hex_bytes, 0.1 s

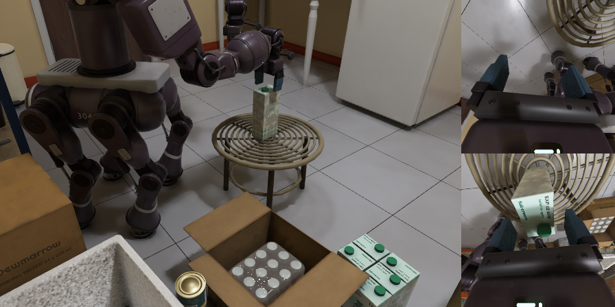R 143 491 1268, -1 100 1, 67 1 -74, 84. L 17 427 1515, 0 100 0, -15 0 -99, 94. Camera 997, 0 54 84, 100 0 0

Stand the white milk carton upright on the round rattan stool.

7A681F6F38278657FE1B3800800800800800800000
